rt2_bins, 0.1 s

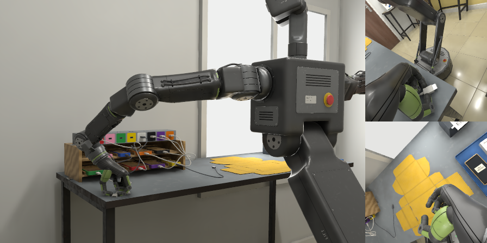R 471 -420 265, -3 91 -42, 55 -33 -77, 8, tips 17 30 107, 18 64 108, 6 44 74, -10 40 66, -21 39 59. L 277 552 -5, -16 8 -98, 43 90 0, 6, tips 18 -30 106, 19 -57 107, 6 -44 73, -10 -40 65, -21 -39 59. Base. Camera -830 940 303, 86 -50 -5, -50 -87 1

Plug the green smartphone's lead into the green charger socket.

0 128 128 128 128 128 128 232 128 128 128 128 128 128 128 128 128 128 128 128 128 128 128 129 128 130 128 128 128 255 128 128 128 128 128 128 128 128 127 128 128 128 128 128 128 128 128 128
